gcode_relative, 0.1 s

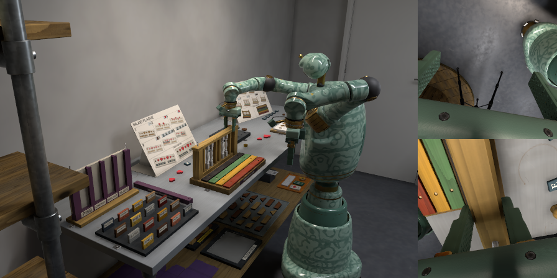R 536 76 193, 0 -1 -100, 96 -26 0, 35. L 175 564 275, 0 1 -100, 0 -100 -1, 110. Base. Camera 109 1929 839, 26 -90 -35, -96 -28 0

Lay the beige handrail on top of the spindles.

T1 G91 G1 X-0.2 Y-0.1 Z-0.6 A-0.2 B0.0 C0.0 S48.2
